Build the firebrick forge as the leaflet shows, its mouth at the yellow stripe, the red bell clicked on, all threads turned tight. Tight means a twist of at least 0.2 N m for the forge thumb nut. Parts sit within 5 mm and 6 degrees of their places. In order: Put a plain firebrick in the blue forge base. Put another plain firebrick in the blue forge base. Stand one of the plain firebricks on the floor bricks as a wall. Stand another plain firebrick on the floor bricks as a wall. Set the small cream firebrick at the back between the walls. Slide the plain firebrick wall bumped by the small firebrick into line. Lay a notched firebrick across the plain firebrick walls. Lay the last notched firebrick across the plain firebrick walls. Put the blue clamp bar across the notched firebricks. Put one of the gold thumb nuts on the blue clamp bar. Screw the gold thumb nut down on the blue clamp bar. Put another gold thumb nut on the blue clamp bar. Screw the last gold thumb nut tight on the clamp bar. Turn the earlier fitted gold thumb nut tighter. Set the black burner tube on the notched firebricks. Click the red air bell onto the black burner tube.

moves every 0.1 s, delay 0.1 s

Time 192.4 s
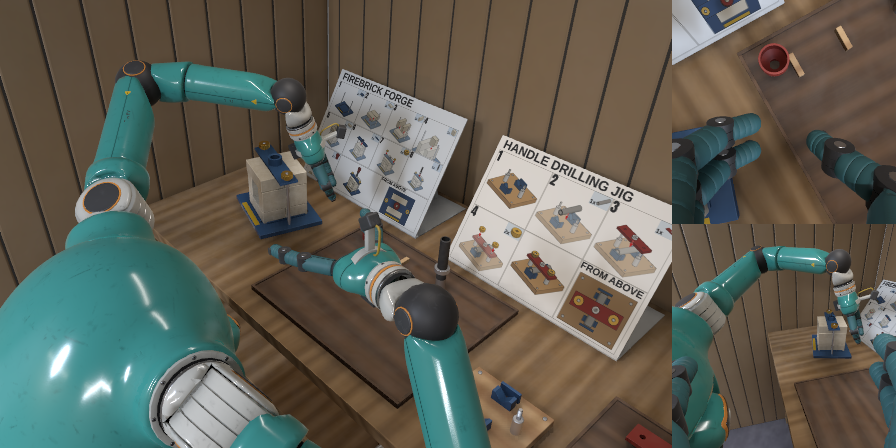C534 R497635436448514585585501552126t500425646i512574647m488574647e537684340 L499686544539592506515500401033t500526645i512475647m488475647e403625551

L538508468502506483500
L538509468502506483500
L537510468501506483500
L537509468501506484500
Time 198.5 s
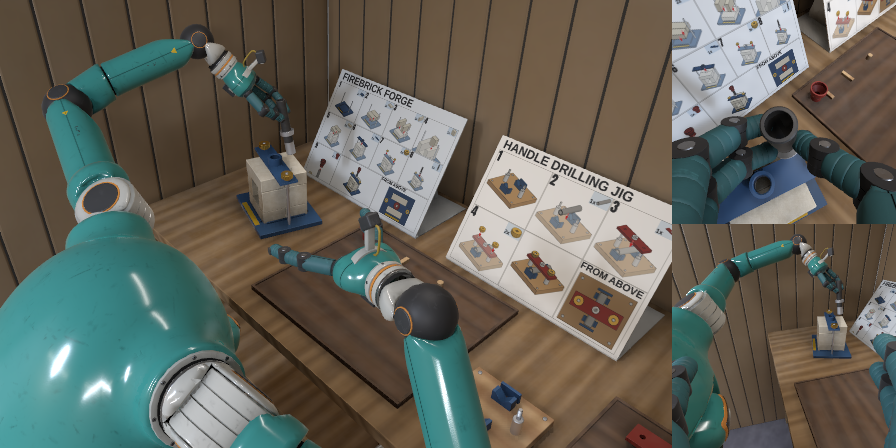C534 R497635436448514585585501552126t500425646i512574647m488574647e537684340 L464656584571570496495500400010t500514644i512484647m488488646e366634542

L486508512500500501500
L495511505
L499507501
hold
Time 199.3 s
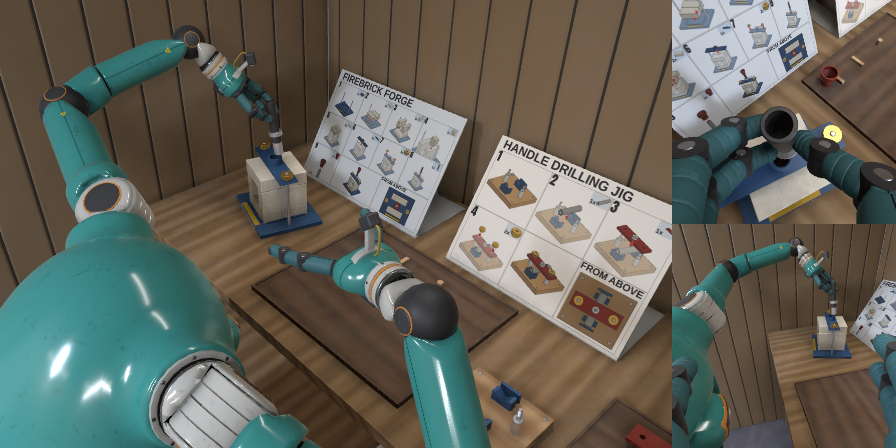C534 R497635436448514585585501552126t500425646i512574647m488574647e537684340 L460660587568573498495502400010t500514644i512484647m488488646e365634542

L501503499505499507500
L501503499505500506500
L500503499504500505500
L500503499
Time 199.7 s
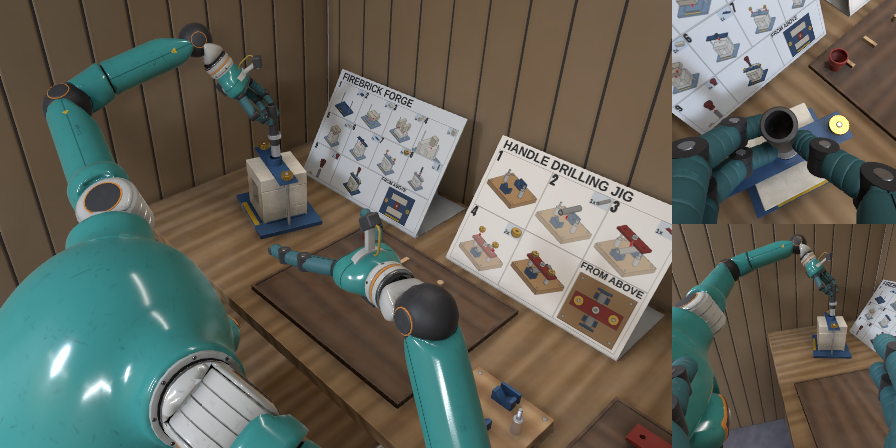C534 R497635436448514585585501552126t500425646i512574647m488574647e537684340 L460661587561579503494508401010t500514644i512484647m488488646e366634543

L500504499
L500505500
L499505500
L500506500i500527486m500518491
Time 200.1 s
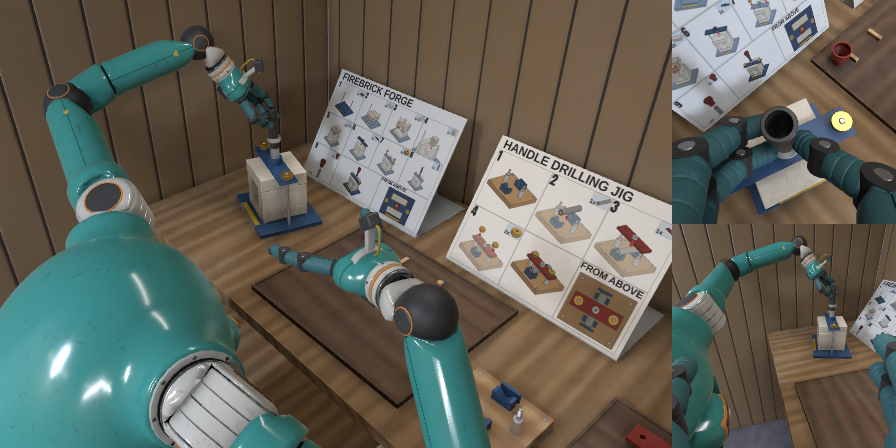C534 R497635436448514585585501552126t500425646i512574647m488574647e537684340 L460664587560580504495509401010t500514644i512484647m488488646e366634542

L500507500
L500505500
hold
hold
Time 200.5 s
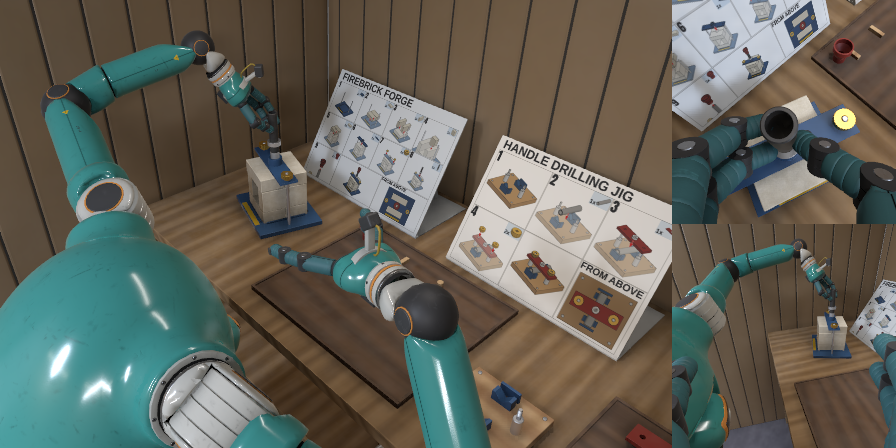C534 R497635436448514585585501552126t500425646i512574647m488574647e537684340 L460666587560580503494509401010t500514644i512484647m488488646e366634542

hold
L500506500
L500513500
L500515500
L500513500
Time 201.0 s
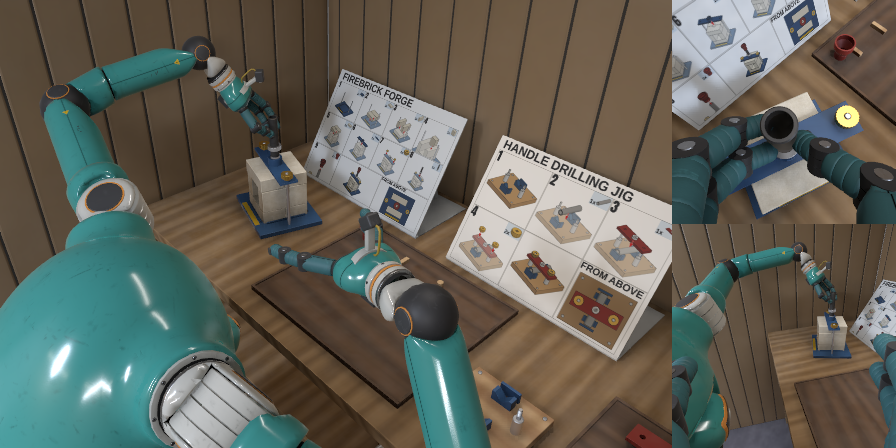C534 R497635436448514585585501552126t500425646i512574647m488574647e537684340 L460670587560580503495508401010t500514644i512484647m488488646e365634542

L500512500
L500510500t500482492i500521490m500514494
L500505500t500494497i500508497m500505498
Lt500501500i500499500m500499500
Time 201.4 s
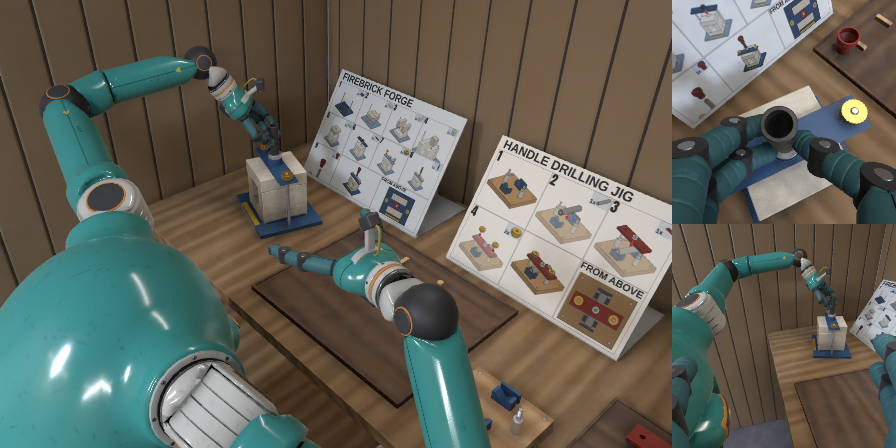C534 R497635436448514585585501552126t500425646i512574647m488574647e537684340 L460674587561579504495509401011t500515644i512484647m488488646e365634542

Lt500502500i500498500m500498500
Lt500503500i500497500m500496500
Lt500504500i500497500m500495500
Lt500507501i500496500m500491501
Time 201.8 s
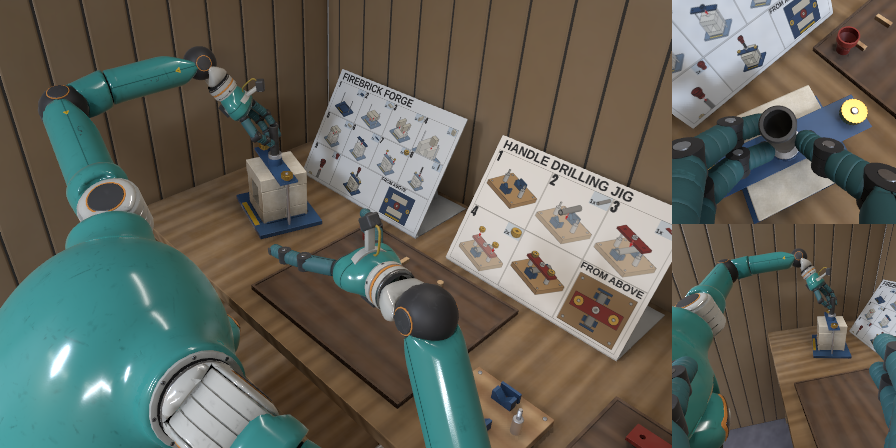C534 R497635436448514585585501552126t500425646i512574647m488574647e537684340 L460674587561580503494508401018t500518644i512481647m488485646e365634542

Lt500505501m500493501
hold
hold
hold
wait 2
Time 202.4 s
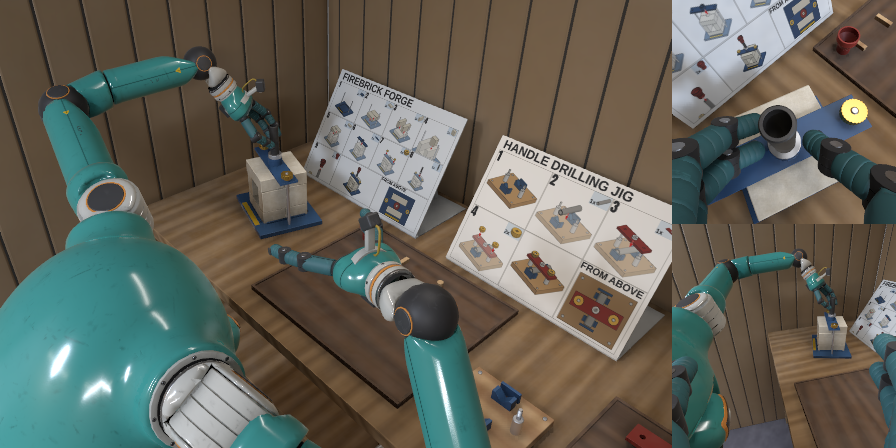C534 R497635436448514585585501552126t500425646i512574647m488574647e537684340 L460674587560580503495508401027t500523645i512477647m488478647e365634542

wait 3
L493497500e496505499
L485492501
L481486500500501501500
L482480499500502502500t500505501i500496500m500496500
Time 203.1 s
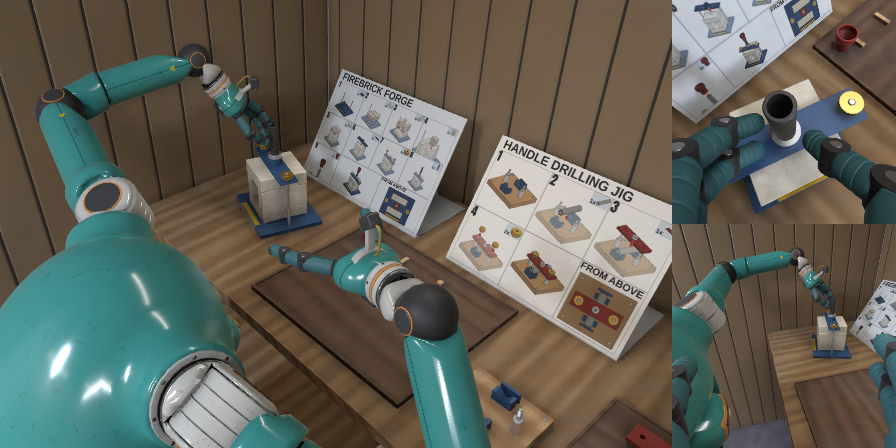C534 R497635436448514585585501552126t500425646i512574647m488574647e537684340 L455671587560580503494508401027t500523645i512477647m488478647e362636540

L497471495500503503500t500513501i500488500m500487500
L515465490500505505500t500512500m500488500
L531470485500507507500
L540482482500508508500
